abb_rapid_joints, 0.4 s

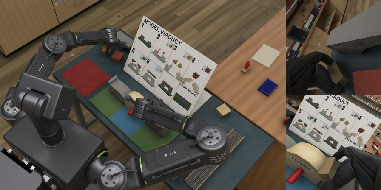R joints 112 46 -117 138 52 -70 118, 435 -103 107, 3 24 -97, 98 -20 -2, 72, tips 13 -4 104, 20 81 105, 5 82 105, -9 34 56, -18 33 50. L joints 95 25 -126 54 72 -66 78, 677 327 22, -15 17 -97, -74 -67 0, 58, tips 13 -4 105, 20 -75 105, 5 -75 105, -9 -34 56, -18 -33 50. Torso joints 635. Base. Camera -135 -459 1177, 47 32 -82, 55 -83 -1
T_ROB_R: MoveAbsJ [112.1,45.9,-117.2,137.9,51.9,-70.4,117.8], vmax, fine, tool0;
T_ROB_R: g_MoveTo 72.5;
T_ROB_R: Set_thumb [12.8,-3.6,104.4];
T_ROB_R: Set_index [19.9,81.3,105.5];
T_ROB_R: Set_middle [5.4,81.6,105.3];
T_ROB_R: Set_ring [-8.6,34.1,55.5];
T_ROB_R: Set_little [-18.3,32.7,49.6];
T_ROB_L: MoveAbsJ [95.1,25.1,-126.0,53.9,72.4,-66.0,77.5], vmax, fine, tool0;
T_ROB_L: g_MoveTo 58.4;
T_ROB_L: Set_thumb [12.8,-3.6,104.7];
T_ROB_L: Set_index [19.7,-74.6,105.2];
T_ROB_L: Set_middle [5.2,-74.6,105.3];
T_ROB_L: Set_ring [-8.5,-33.8,55.7];
T_ROB_L: Set_little [-18.2,-32.7,50.4];
Set_torso [635.2];
Set_base [0.0,0.0,0.0];

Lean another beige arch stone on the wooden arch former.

T_ROB_R: MoveAbsJ [118.2,58.1,-116.4,138.1,58.7,-67.5,106.4], vmax, fine, tool0;
T_ROB_R: g_MoveTo 72.4;
T_ROB_R: Set_thumb [12.4,-2.8,104.4];
T_ROB_R: Set_index [19.9,81.1,105.4];
T_ROB_R: Set_middle [5.4,81.4,105.3];
T_ROB_R: Set_ring [-8.6,34.1,55.0];
T_ROB_R: Set_little [-18.2,32.8,49.4];
T_ROB_L: MoveAbsJ [95.1,25.1,-126.0,54.0,72.4,-66.1,77.6], vmax, fine, tool0;
T_ROB_L: g_MoveTo 43.3;
T_ROB_L: Set_thumb [12.9,-10.4,104.7];
T_ROB_L: Set_index [19.7,-65.4,105.2];
T_ROB_L: Set_middle [5.1,-65.9,105.3];
T_ROB_L: Set_ring [-8.6,-33.2,55.2];
T_ROB_L: Set_little [-17.7,-33.2,50.0];
Set_base [0.0,-0.2,0.0];
